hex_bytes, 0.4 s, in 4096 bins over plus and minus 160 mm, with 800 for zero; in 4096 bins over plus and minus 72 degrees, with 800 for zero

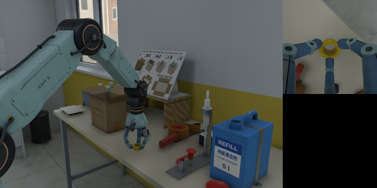R -25 456 920, 0 100 0, -76 0 65, 33, tips 0 -24 145, 21 12 145, -21 12 145. Base. Camera 524, 0 24 97, 100 1 0

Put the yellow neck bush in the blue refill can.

9884BA4EA800800800DEE8007F280E81B80C81A7F280D80D800800800
